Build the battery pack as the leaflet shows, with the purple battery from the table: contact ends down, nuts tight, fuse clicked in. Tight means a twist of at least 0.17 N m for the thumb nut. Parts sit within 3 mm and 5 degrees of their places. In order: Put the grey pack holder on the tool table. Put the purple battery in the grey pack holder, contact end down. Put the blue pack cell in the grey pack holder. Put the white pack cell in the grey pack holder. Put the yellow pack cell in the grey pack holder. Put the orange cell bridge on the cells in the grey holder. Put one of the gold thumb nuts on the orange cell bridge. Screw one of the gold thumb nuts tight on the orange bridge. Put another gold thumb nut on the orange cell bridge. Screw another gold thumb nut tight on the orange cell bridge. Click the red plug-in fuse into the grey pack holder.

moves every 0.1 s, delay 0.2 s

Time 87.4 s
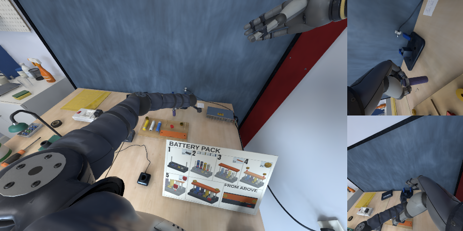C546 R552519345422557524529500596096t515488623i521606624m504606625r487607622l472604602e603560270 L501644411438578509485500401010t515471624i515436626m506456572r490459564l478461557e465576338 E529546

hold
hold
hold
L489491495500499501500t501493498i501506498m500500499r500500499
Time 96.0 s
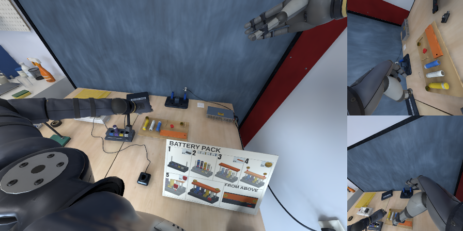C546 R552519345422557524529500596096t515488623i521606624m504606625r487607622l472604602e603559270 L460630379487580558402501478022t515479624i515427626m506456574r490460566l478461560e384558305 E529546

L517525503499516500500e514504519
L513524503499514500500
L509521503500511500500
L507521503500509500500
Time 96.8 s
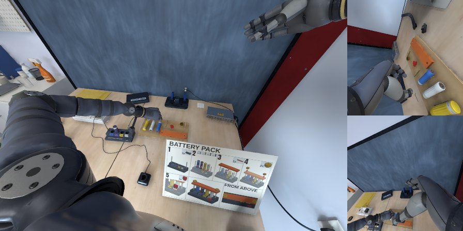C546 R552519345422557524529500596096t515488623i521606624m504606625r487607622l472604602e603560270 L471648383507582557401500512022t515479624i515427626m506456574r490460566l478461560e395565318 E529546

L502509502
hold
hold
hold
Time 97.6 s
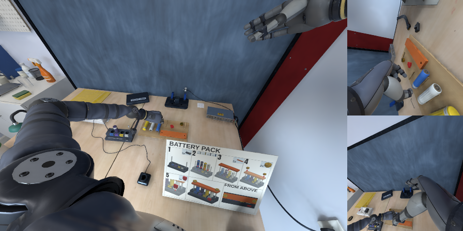C546 R552519345422557524529500596096t515488623i521606624m504606625r487607622l472604602e603560270 L473655384509582556401500516022t515479624i515427626m506456574r490460566l478461560e397571319 E529546

L502520509
L501517507501500500500
L501513505
L501507502
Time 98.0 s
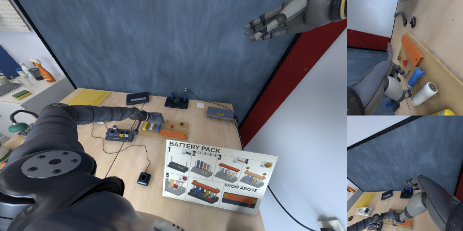C546 R552519345422557524529500596096t515488623i521606624m504606625r487607622l472604602e603560270 L473664388510582556401500516022t515479624i515427626m506456574r490460566l478461560e401579320 E529546

L500502501
hold
hold
Lt500496500i500505500
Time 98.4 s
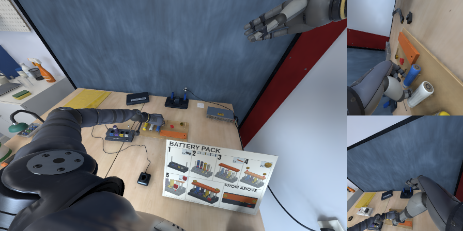C546 R552519345422557524529500596096t515488623i521606624m504606625r487607622l472604602e603560270 L474666389510582557401500517022t515479624i515427626m506456574r490460566l478461560e402581320 E529546

Lt500495500i500506500
Lt500495500i500506500
Lt500496500i500506500
Lt500496500i500506500
Lt499496500i500507500
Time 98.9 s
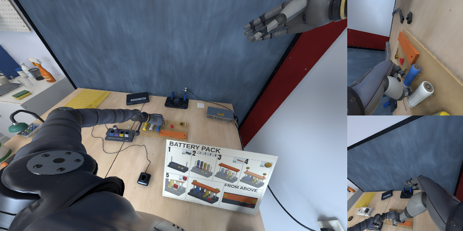C546 R552519345422557524529500596096t515488623i521606624m504606625r487607622l472604602e603560270 L474666389510582557401500517013t515474624i515434626m506456574r490460566l478461560e402581320 E529546

Lt500498500i500504499
Lt500499499m500500499r500500499l501500499
Lm500500498r500500498l501500498
hold
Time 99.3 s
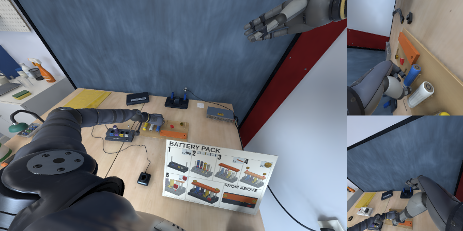C546 R552519345422557524529500596096t515488623i521606624m504606625r487607622l472604602e603560270 L474666389510582557401500517011t515473624i515437626m507456574r490460565l479461559e402581320 E529546

L499499499m500500498
L499489498
L499479496501501500500
L499473492t500498500
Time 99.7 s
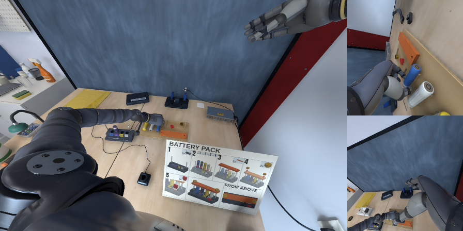C546 R552519345422557524529500596096t515488623i521606624m504606625r487607622l472604602e603560270 L474665389509582557401500517011t515473624i515437626m507456572r490460564l479460558e401579320 E529546

L498474487502500500500r500500499
L497476484503500499500
L497479481503500499500
L497478483
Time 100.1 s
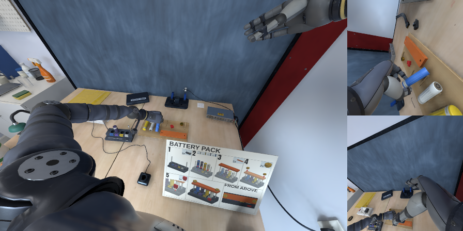C546 R552519345422557524529500596096t515488623i521606624m504606625r487607622l472604602e603560270 L473654384510580559401500517011t515473624i515437626m507456571r490460563l479461558e395570317 E529546

L498475486502500500500
L499475490
L500476493
L500485497
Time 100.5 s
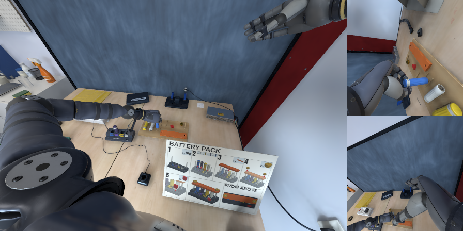C546 R552519345422557524529500596096t515488623i521606624m504606625r487607622l472604602e603560270 L472642378510578562401500517011t515473624i515437626m507456571r490460563l479461558e390562313 E529546

hold
hold
L500500500
L499498501500499500500t501495499i501503499
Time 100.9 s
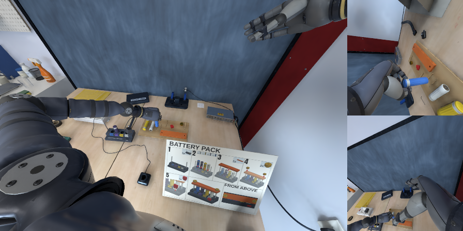C546 R552519345422557524529500596096t515488623i521606624m504606625r487607622l472604602e604560270 L472640377510578562401500517011t515473624i515437626m507456571r490460563l479461558e389561312 E529546

L494493511500496500500t501491498i501508498m500500498r500499498l500500498e500496501
L489487523501493500500t501488497i501511497m500500497r500500497e501495502
L483481533501489501500m500500497r500500497l500500498e501494502
L478479537500486502500t501488497i502511497m500500497r500500497l501499498
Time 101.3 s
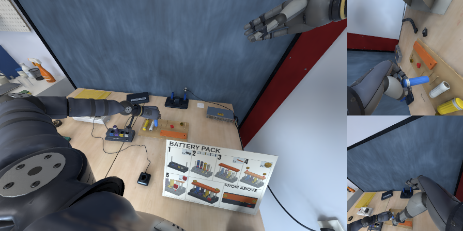C546 R552519345422557524529500596096t515488623i521606624m504606625r487607622l472604602e604560270 L469637382507578563401500512009t516472624i515438625m507456570r490459562l479460556e389560312 E529546

L471480534500484502500t500492498i501508498m500500497l501499498
L465483527500482502500t500493498i501506498m500500497r500499498l500499498
L461487518499481502500t500492498i501508497m500500497l500500498
L459490512499481502500t500490498i501509497r499499498l500499498
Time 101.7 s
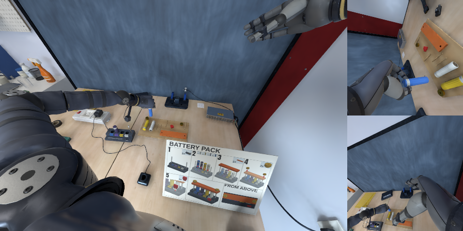C546 R552520345422557524529500596096t515488623i521606624m504606625r487607622l472604602e603560270 L456629396490578562401497488009t515472624i515438626m507456566r490459559l479459553e388558311 E529546

L458493506500482503500t500494499i501506499
L457495502500482503500i501505499m500500501r500499500l500500501
L457497498499481502500i501507499
L457498496499481502500t501492498i501508497l500500501
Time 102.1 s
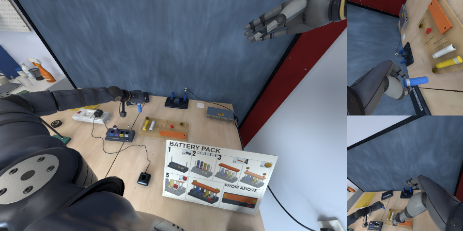C546 R552520345422557524529500596096t515488623i521606624m504606625r487607622l472604602e604560270 L437626399471578556408493462010t515472624i515438626m507456564r490458557l479459552e384557306 E529546

L457499494499482502500t501491498i501509497m500500499r500499499l500500499
L458501491498482502500t501490498i502510497
L461504487498481502500t501489497i502511497m500499498l500499499
L464507481498481502500t501488497r499500499l500499499
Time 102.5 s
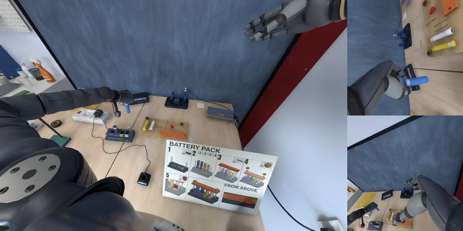C546 R552520345422557524529500596096t515488623i521606624m504606625r487607622l472604602e604560270 L418626396455578544422490438009t515471624i516438625m507456564r490457557l478459552e380556299 E529546

Re500500499 L468511473498482502500t501492498i501508498e491501481
L473515465499483502500t500495499i500505499m500500501l501500500
L480518461499485501500m500501502r500501501l501501501
L485521461498487501500t500494499i501507498r500501502
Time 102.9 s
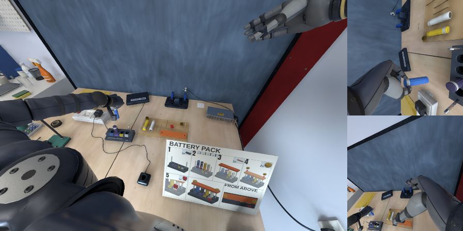C546 R552519345422557524529500596096t515488623i521606624m504606625r487607622l472604602e604559270 L402631382443577527444487418010t516471624i515437626m507455564r489457556l478458551e376555291 E529546

L491524472499491501500t500493498i501509497r500500501
L495523484499495500500t500491498i501510497
L498515493499497500500t500492498i501508498m500499499r500499499l500500499
Lt500494499i501505499l501500500
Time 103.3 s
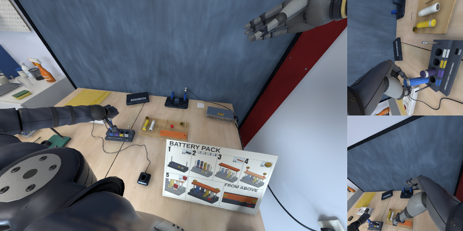C546 R552519345422557524529500596096t515488623i521606624m504606625r487607622l472604602e604559270 L399640372440577519453485413009t515472624i515438625m507456565r490458558l478459552e375554288 E529546

L501500500m499500501r500500501l500500501
Lt500495499
Lm500501502
hold
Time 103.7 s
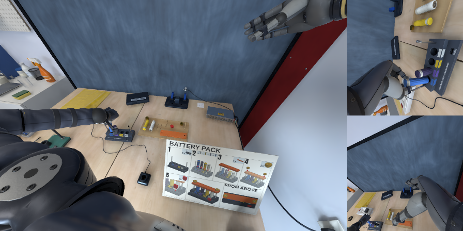C546 R552519345422557524529500596096t515488623i521606624m504606625r487607622l472604602e604559270 L399641371439577518455485412010t515472624i516437626m506456565r490458558l478459553e375554289 E529546

L500501500500501501500
L500502500501501502500
L501503500
L501504500501500501500
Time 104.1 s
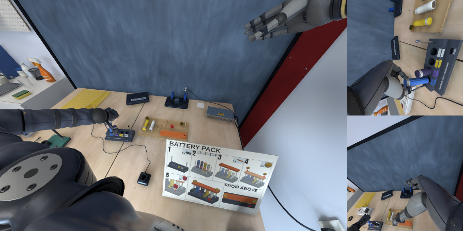C546 R552519345422557524529500596096t515488623i521606624m504606625r487607622l472604602e604559270 L399641371438577519454485413010t515472624i516438626m507456566r490458558l478459553e375555289 E529546

L500504500
L501503502
L501502501502500499500
L499502498504500498500
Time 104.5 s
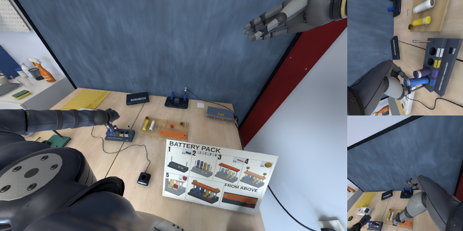C546 R552519345422557524529500596096t515488623i521606624m504606625r487607622l472604602e604559270 L399643372438576520454485412010t515472624i516438626m507456566r490458558l478459553e376555291 E529546

L497503495505500497500
L498503495505500497500
L498503495505500497500
L497503496505500498500
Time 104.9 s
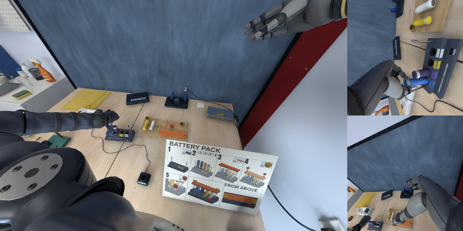C546 R552519345422557524529500596096t515488623i521606624m504606625r487607622l472604602e604559270 L398644371441577525454492412010t515472624i516438626m507456566r490458558l478459553e375555289 E529546

L498504496505500498500
L499504496504500498500
L499504496503500498500
L499504498
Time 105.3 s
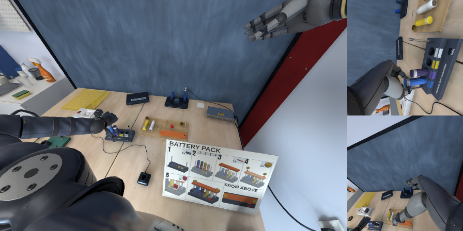C546 R552519345422557524529500596096t515488623i521606624m504606625r487607622l472604602e604559270 L398646369443577530454500411010t515472624i516438626m507456566r490458558l478459553e375555287 E529546

L499505499
L500506500
L500506500
L500505500
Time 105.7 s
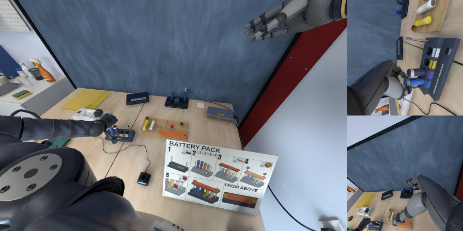C546 R552519345422557524529500596096t515488623i521606624m504606625r487607622l472604602e604559270 L397648369444577531454502411010t515472624i516438626m507456566r490458558l478459553e375555288 E529546

L500503500
hold
hold
hold
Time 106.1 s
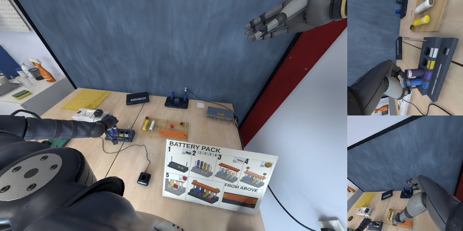C546 R552519345422557524529500596096t515488623i521606624m504606625r487607622l472604602e604559270 L397650369444577531454502411010t515472624i516438626m507456566r490458558l478459553e375556290 E529546

Lt501496499i500504499m500500501r500501501l501500501
Lt500498500i500502500r500500501l500500501
Lt500501500i500499500m500500499r500499500l500500499
Lt500502500i500498500m500500499r500499499l500500499
Lt500503500i500497500r500500499
Lt500504500i500496500
Lt500506500i500492500m500500502r500502503l500500502
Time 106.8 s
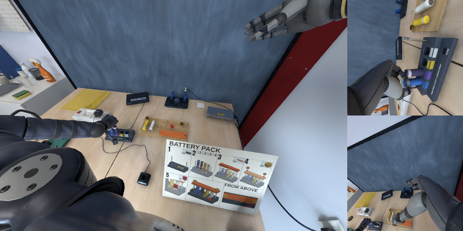C546 R552519345422557524529500596096t515488623i521606624m504606625r487607622l472604602e604559270 L397650369444577531454502411013t515474625i515435626m507456566r490457558l478459553e375555289 E529546

Lt501504500m500499504r500501504
Lm499500506r500500504l501502503
Lm499500506r500500503l501502503
Ll500500503
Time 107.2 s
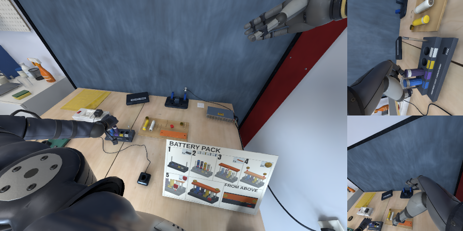C546 R552519345422557524529500596096t515488623i521606624m504606625r487607622l472604602e604559270 L397650369444577531454502411022t515479625i515428626m507456570r490459562l478460555e375555289 E529546

Lm500500502r500500502l500500503
Lr500500502
Lm500500501e501497504
Re500500500 Lr500501501e503493506
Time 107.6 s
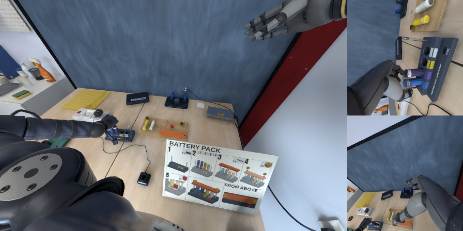C546 R552519345422557524529500596096t515488623i521606624m504606625r487607622l472604602e604559270 L397650369444577531454502411022t515479625i515427626m506457574r490459565l478461559e375556289 E529546

hold
Re500501501 Le502495506
hold
Re500500501 Le502495505
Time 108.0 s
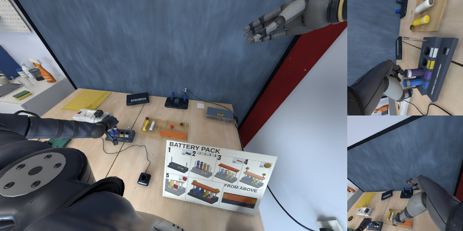C546 R552520345422557524529500596096t515488623i521606624m504606625r487607622l472604602e604560270 L397651369444577531454502411022t515479625i515427626m506457574r490460566l478461559e376554292 E529546

hold
Re500500501 Le503495505
hold
Re501500500 Le503496505
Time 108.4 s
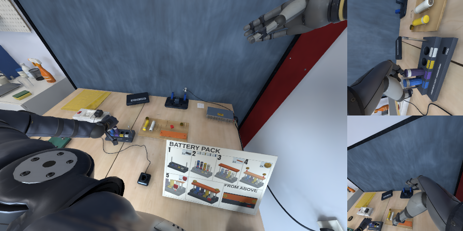C546 R552520345422557524529500596096t515488623i521606624m504606625r487607622l472604602e603560270 L397650369444577531454502411022t515479625i515427626m506457574r490460566l478461559e377552294 E529546

L502497500
L505487496500501500500
L510475496501503500500
L516472497501508501500
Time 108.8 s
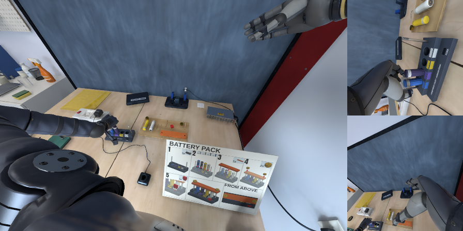C546 R552519345422557524529500596096t515488623i521606624m504606625r487607622l472604602e604560270 L399646368444577532453502412022t515479625i515427626m506457574r490460566l478461559e378549294 E529546

L521474500500513501500e498483491
L523480503500517501500
L525488505500518501500
L528493506501518501500
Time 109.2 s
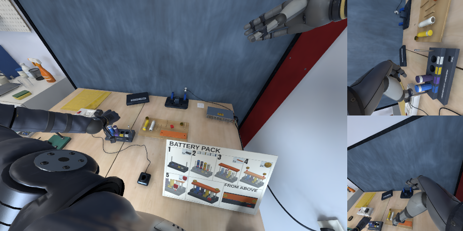C546 R552520345422557524529500596096t515488623i521606624m504606625r487607622l472604602e604560270 L407637369449576541438502421022t515479625i515427626m506457574r490460566l478461559e376543290 E529546

L531497507501518501500
L534500508501519501500
L535502508501519501500
L536504508501518500500
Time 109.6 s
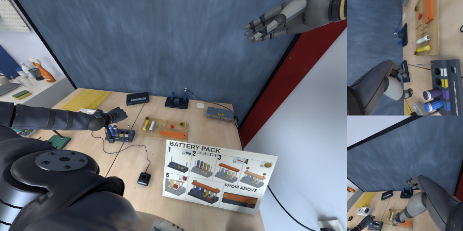C546 R552520345422557524529500596096t515488623i521606624m504606625r487607622l472604602e604560270 L420636372461574555419501441022t515479625i515427626m506457574r490460566l478461559e377545292 E529546

L536505509501518500500
L535506509501518500500
L535507509501518501500
L534508509501518501500
